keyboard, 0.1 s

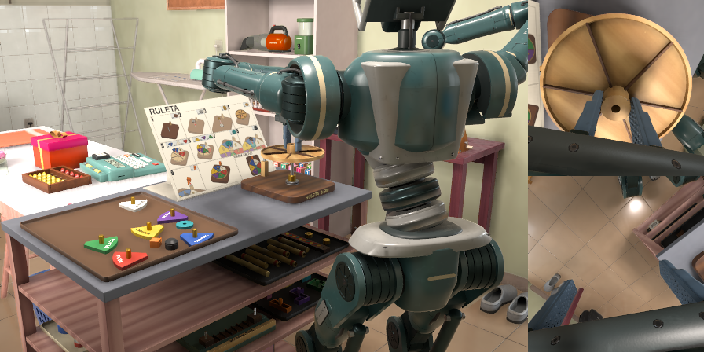R 474 281 1573, 0 100 0, -97 0 -26, 110. L 85 386 1639, 0 100 0, 68 0 -73, 35. Base. Camera 530, 0 28 96, 100 1 0

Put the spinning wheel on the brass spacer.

L> f2 x35
